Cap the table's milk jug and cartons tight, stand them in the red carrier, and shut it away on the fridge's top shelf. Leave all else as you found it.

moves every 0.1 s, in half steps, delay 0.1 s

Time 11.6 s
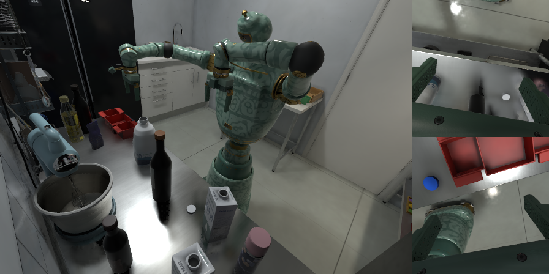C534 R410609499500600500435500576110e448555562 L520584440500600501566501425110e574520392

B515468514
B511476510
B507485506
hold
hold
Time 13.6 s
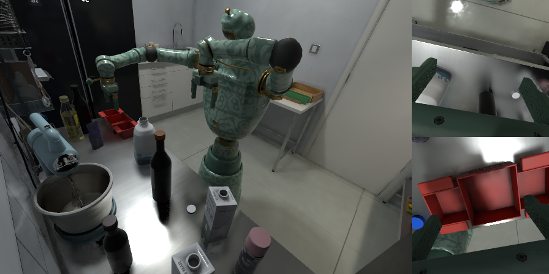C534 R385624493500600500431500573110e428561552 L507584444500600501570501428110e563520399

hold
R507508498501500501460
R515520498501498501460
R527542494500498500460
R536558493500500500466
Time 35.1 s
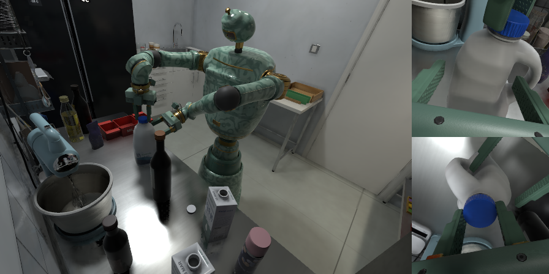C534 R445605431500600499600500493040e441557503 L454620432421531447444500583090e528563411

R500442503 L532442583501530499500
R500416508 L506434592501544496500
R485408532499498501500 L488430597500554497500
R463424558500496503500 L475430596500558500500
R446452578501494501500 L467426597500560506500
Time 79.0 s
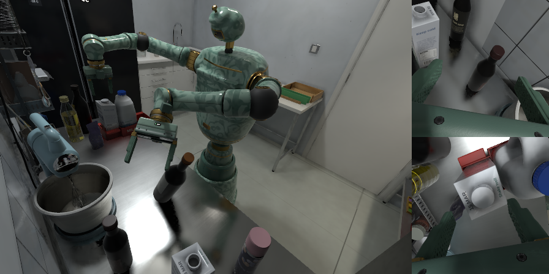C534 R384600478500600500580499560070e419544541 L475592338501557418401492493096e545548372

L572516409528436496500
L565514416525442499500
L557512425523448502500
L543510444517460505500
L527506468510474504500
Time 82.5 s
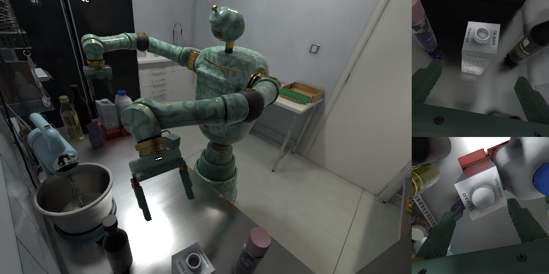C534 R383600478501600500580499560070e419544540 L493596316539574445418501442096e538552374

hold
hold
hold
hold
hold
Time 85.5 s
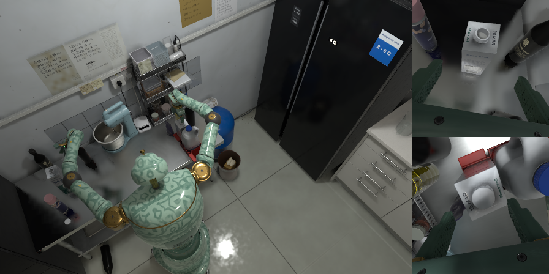C556 R438876545500600499546499411070e494820499 L260872465439574471457501590096e310827410

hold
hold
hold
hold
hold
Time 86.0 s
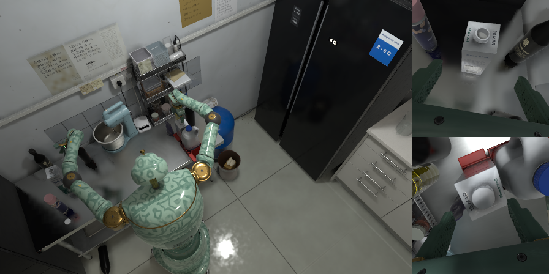C556 R438876545500600499546499411070e494820499 L260872465439574471457501590096e310827410

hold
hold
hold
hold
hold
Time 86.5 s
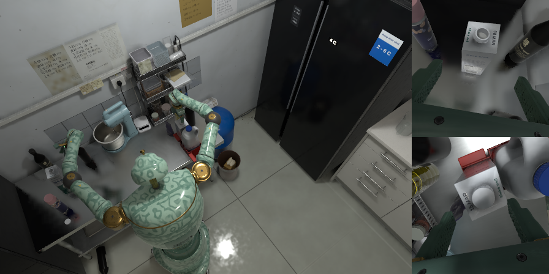C556 R438876545500600499546499411070e494820499 L260872465439574471457501590096e310827410

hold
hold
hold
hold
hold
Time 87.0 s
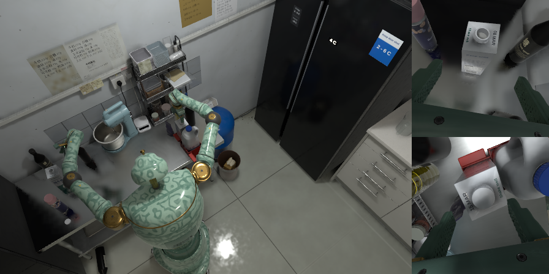C556 R438876545500600499546499411070e494820499 L260872465439574471457501590096e310827410

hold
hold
L496506495
L486518491
L471536482
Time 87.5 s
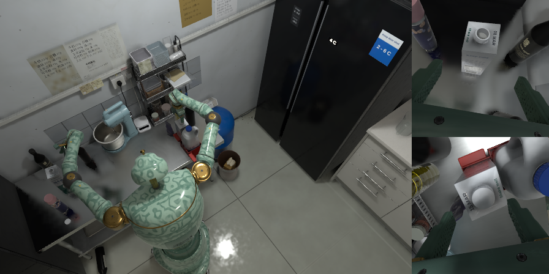C556 R438876545500600499546499411070e494820499 L259873464439574471457501590096e310828410

L458550476501500503500
L450560471
L449564472
L451560473
L457552478
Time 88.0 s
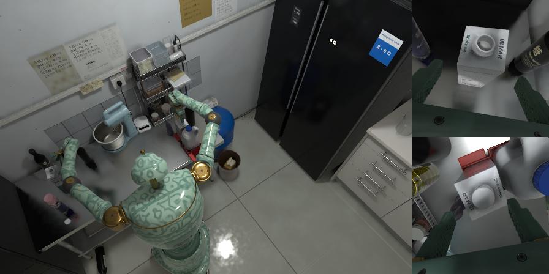C556 R438876545500600499546499411070e494820499 L247889457439573470457500590096e307837407

L461548480
L462546481
L465542485
L469536485
L479526489
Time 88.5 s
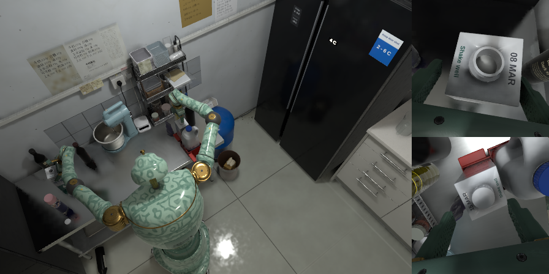C556 R438876545500600499546499411070e494820499 L237900452439573470457500590096e309844409

L487514494
L494506498
hold
L501498498
hold
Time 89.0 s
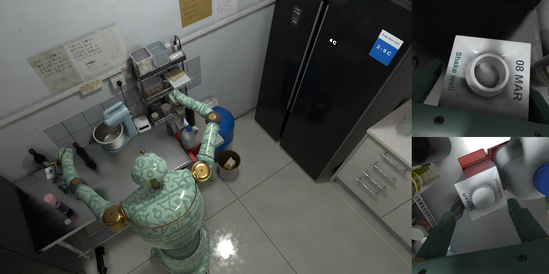C556 R438876545500600499546499411070e494820499 L235902452438573470457500590096e310846410

hold
L500498500500500500469
hold
hold
hold
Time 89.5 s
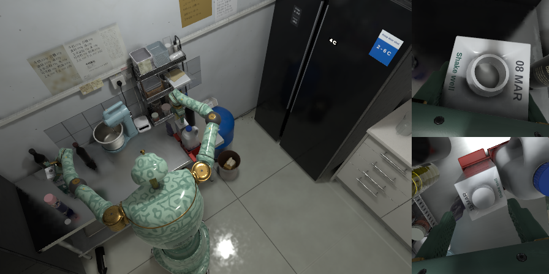C556 R438876545500600499546499411070e494820499 L235902451438573470457500590070e310846410

hold
L500500500503500499495
hold
hold
hold
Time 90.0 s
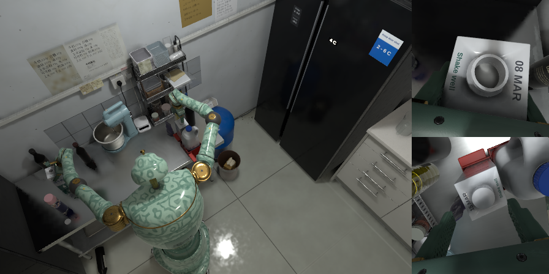C556 R438876545500600499546499411070e494820499 L235902451438573470457501590068e310846410

hold
hold
L500496500
L501490498
L509482494503502499500
L522474488e466466450
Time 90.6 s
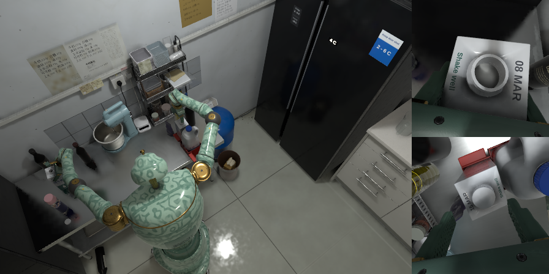C556 R438876545500600499546499411070e494820499 L236902451439573471457500590069e309846409

L542476475502504501500e457462433
L560480465500504500500e458466424
L569486458500504500500e464474425
L571492459500504500500e474480436
L568494463499504502500e482484446
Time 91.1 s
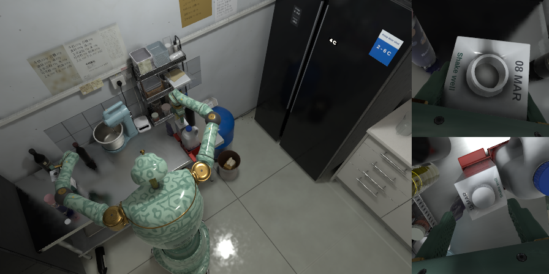C556 R438876545500600499546499411070e494820499 L248899444438574474461499592069e299838393

L567492462499504502500e486486455
L567492462500504500500e488488459
L567492462500504500500e491486459
L567492462499504502500e494488465
L567492462499504502500e495488471
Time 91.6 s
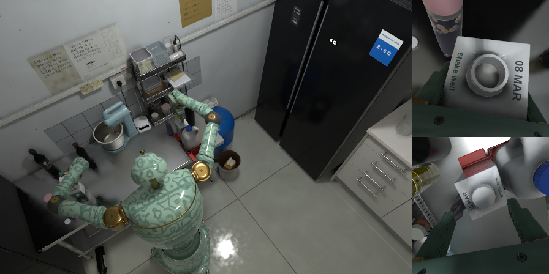C556 R438875545500600499546499411070e494820499 L267899434437574477465499594069e295835378

L566496463500504500500e496490476
L558500468500504500500e497494482
L539506480e500500493
L517512492e501504503
L506510499e500504504
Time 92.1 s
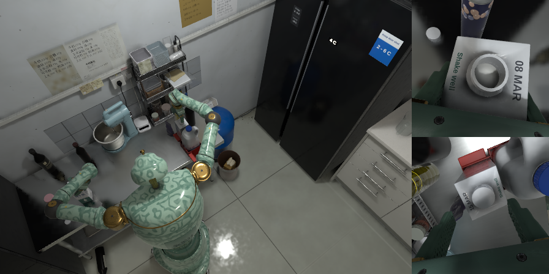C556 R438875545500600499546499411070e494819499 L279901427436574479467499595069e295834374

L502504501e500502504
hold
hold
hold
hold
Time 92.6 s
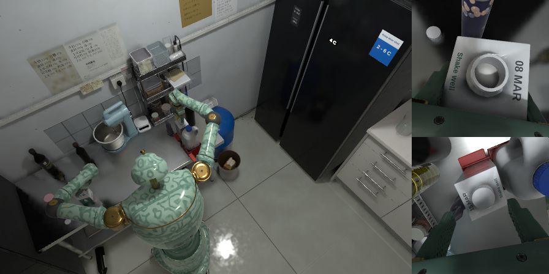C556 R438875545500600499546499411070e494820499 L279902428436573478467500595069e295834375

L502496501500500500500
hold
L501494498
hold
hold
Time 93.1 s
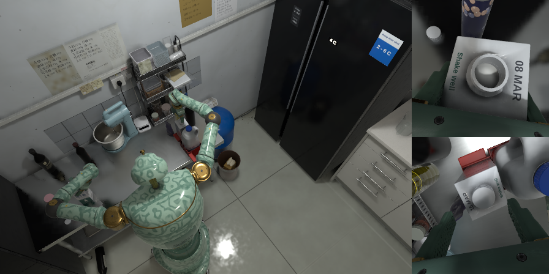C556 R438876545500600499546499411070e494820499 L279902428436574478467500595069e295834376

hold
hold
L503494499
hold
hold
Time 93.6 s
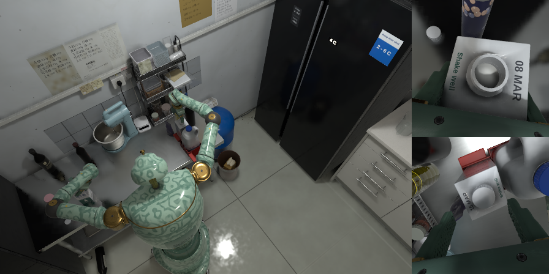C556 R438876545500600499546499411070e494820499 L279902428436574478467500595069e295834375

hold
L501498498500500500527
hold
hold
hold
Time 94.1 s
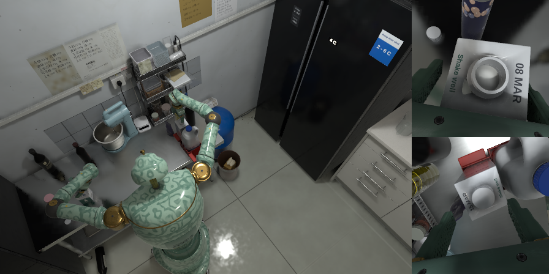C556 R438876545500600499546499411070e494820499 L279901428436574478468500595096e295834375

hold
hold
L503498499
L509494501
L518482505
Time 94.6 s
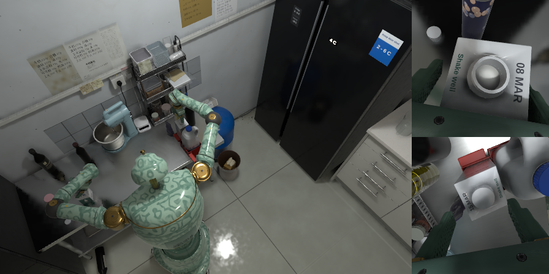C556 R438876545500600499546499411070e494820499 L279901428436574478467500595096e295834376

L536464511
L550446515
L556438516
L551442513500500500500
L537458509
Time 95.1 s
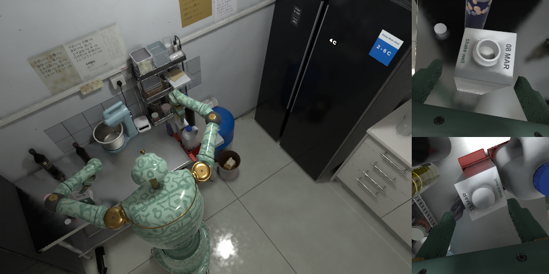C556 R438876545500600499546499411070e494820499 L291889432436574479468499595096e297825381

L523476505
hold
L502496501
hold
L501498498
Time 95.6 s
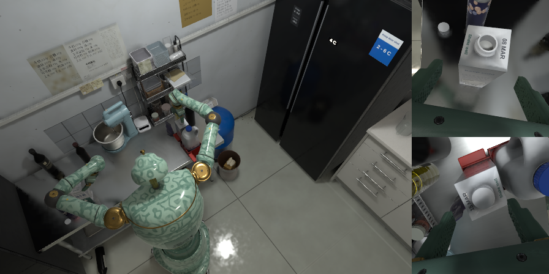C556 R438876545500600499546499411070e494820499 L294886433436574478468500595096e298822383

R498498496500496500500 L504500500500502500500
R488498490502488501500 L510502506500508500500
R473496478502472501500 L523508517501516498500
R453492463500450500500 L540514530502530497500
R434488447500432500500 L559522542502544494500
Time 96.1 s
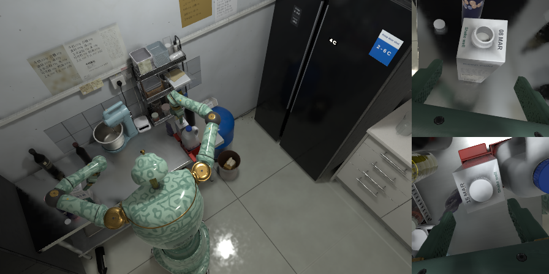C556 R433875541500600500562500422070e492819499 L298887436435575486479499598096e298823385

R420488435500418500500 L573526553500556493500
R415486432500410500500 L581528559500560493500
R412486430501406498500 L587530560500564493500
R413486428500408500500 L589532561500564493500
R411488427500406500500 L592532560498564492500
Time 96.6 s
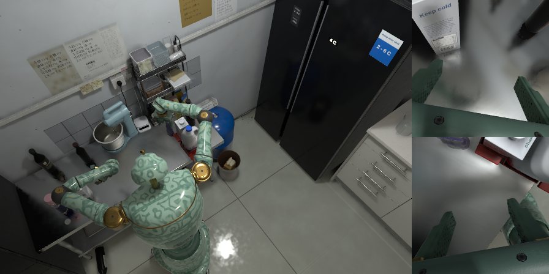C556 R411872523500600500599500490070e479815500 L319895451441579519531500595096e300833393

R413488431500410500500 L589530558497562493500
R420488435500414500500 L583526552497558493500
R431488445500428500500 L568522543499548494500
R452492460500448500500 L547516530498534496500
R471494475500468500500 L529510518499520497500
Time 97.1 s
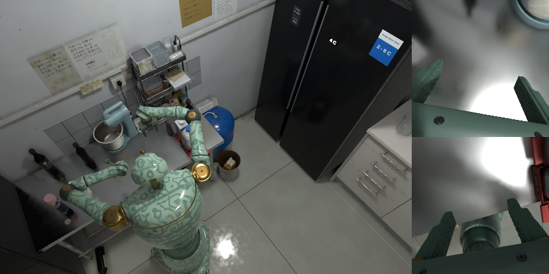C556 R392869509500600500583499555070e463811497 L338901463459582540569500572096e303842400

R489498488499486502500 L514502509501510498500
R498498496 L506500502
hold
hold
B500501501
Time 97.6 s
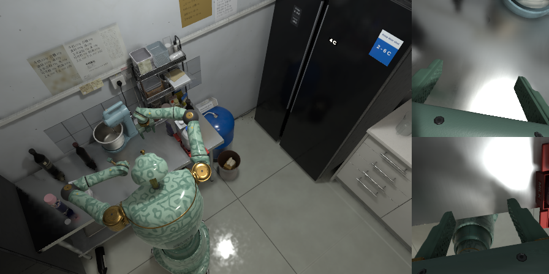C556 R390869507500600500580500560070e462811497 L340902464461582542572499569096e303843400

B499506506
B499514515
B498523525
B496532535
B495539543
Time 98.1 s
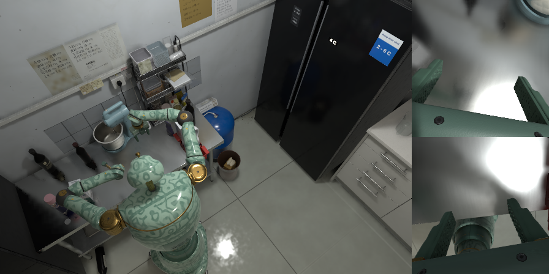C556 R379869501499600500577501564070e454811495 L330902455459582539569500573096e298843392

L499498497500500500500 B494545550
B493550556
B492554560
B492557562
B492557563
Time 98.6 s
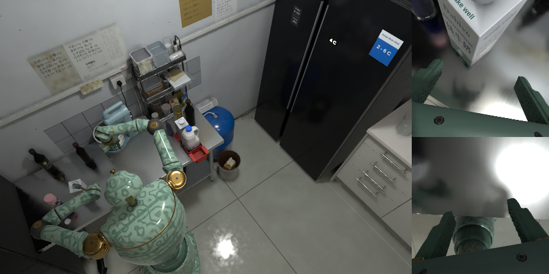C556 R337869472500600500563500578070e414811481 L298902417452582531553500585096e280843352

B492557563
B492554559
L504498500 B493551556
B494546551
B495540545
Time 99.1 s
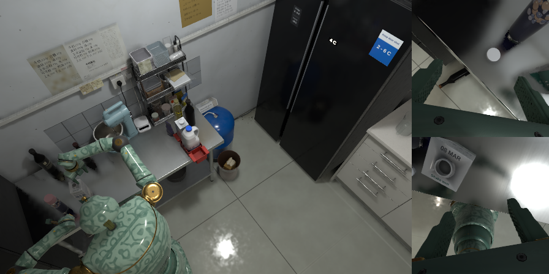C556 R298869430500600500545500590070e371811456 L272902368447582520534499594096e268843300

B496532535
B497524527
B498516517
hold
hold
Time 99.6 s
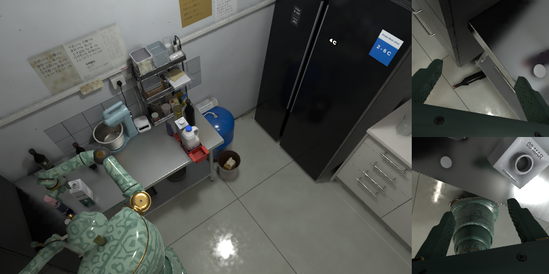C556 R283869407500600500535500594070e350811438 L263902343445582514524499597096e267843271

hold
hold
hold
hold
hold
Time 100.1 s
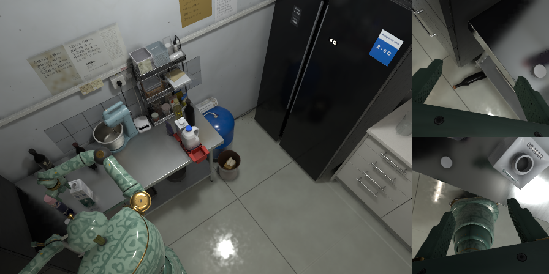C556 R283869407500600500535500594070e349811438 L263902344445582514524499597096e267843271

hold
R496508495500490500500 L506494509501506506500
R489518488500478500500 L514490519502514511500
R478538479501460498500 L526482538506526520500
R469554471501442498500 L537472557512538529500
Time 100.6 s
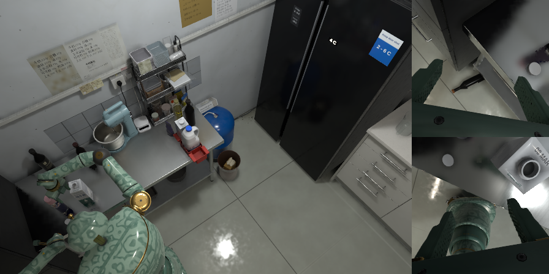C556 R281873406500600500521500598070e347813436 L266900348440577521533500594096e267843273

R460568463500426500500 L548466570518548535500
R454574457501416503500 L553462576522552536500
R452582456502412501500 L559460580527556536500
R452582456502412501500 L561460579529556533500
R452582456500412500500 L563458580533556530500e500498514
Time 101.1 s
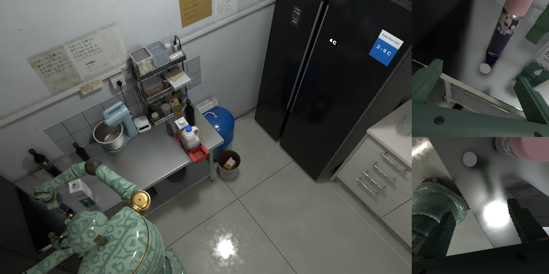C556 R271891396501600500457500590070e337822427 L278892366438553558568500573096e267847279

R452584456500414500500 L565456581537556528500e499492516
R458588462499424502500 L562458575535552522500e500492514
R464594468501436503500 L558464562533546516500e500496512
R477590481501458503500 L543474544526536512500e501496510
R489580491502480501500 L528486527517524506500
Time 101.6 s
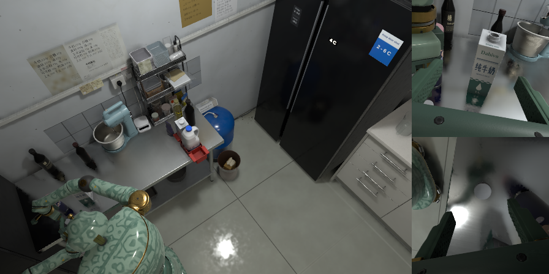C556 R260916386501600500409501542070e326841408 L294881385466518592594500534096e267846284

R497560498 L512492515
R500536500
R500518500
hold
hold
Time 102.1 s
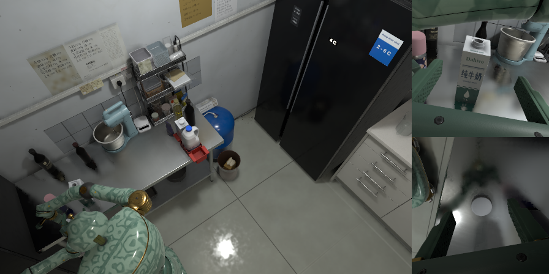C556 R259925386500600500408500540070e325847405 L296880387471514595596500529096e267846284

hold
R504506505499500502486
R507516511499502502500
R510532518
R510544518500502500500
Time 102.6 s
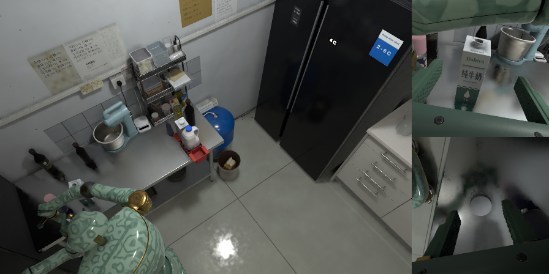C556 R260928387500600500409500541056e326848406 L296880387471514595596500529096e267846284

R506544513
R504536505
R503524499
R500514500
R500506500
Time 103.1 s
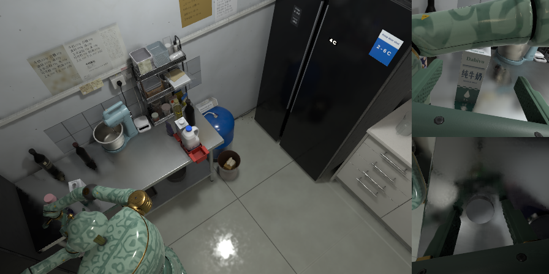C556 R261937390500600500409500541056e327855405 L296880387471514595596500530096e267846284

hold
hold
R500498500500500500460
R500498500500500500460
R501498498500500500462
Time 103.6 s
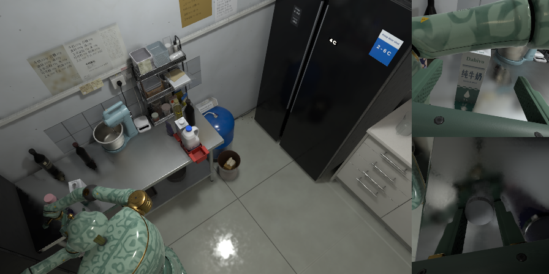C556 R261938390500600500409500541035e327855405 L296880387471514595596500529096e267846284

hold
hold
R502498501
R502486501
R500470500 L502500501
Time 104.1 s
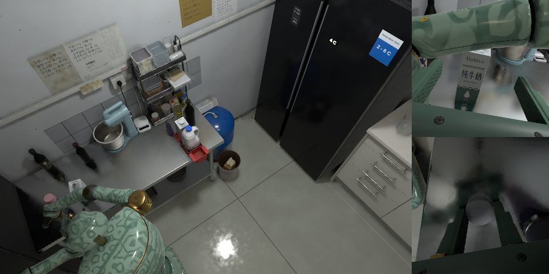C556 R261937390500600500409500541035e327854405 L296880387471514595596500529096e267846284

R501442498 L499508509502500501500
R501418498 L496518521504500500500
R502398501 L490534539508498503500
R502388501498498499500 L487544551510498504500
R503386502498490499500 L488538545508498503500
